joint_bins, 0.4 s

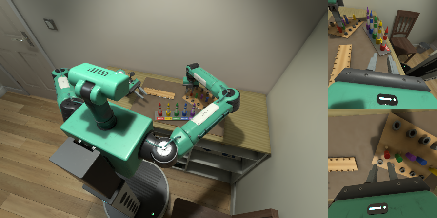R joints 97 28 -109 80 -81 75 -148, 682 -157 88, 0 0 -100, 31 -95 0, 30. L joints 69 60 -84 117 -47 44 -70, 466 103 135, -13 -89 -44, -99 15 0, 30. Torso joints 649. Base. Camera -183 -379 1044, 53 27 -80, 44 -90 -1

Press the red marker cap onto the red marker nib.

123 124 129 110 128 129 113 69 128 128 128 128 128 128 128 69 128 128 128 128
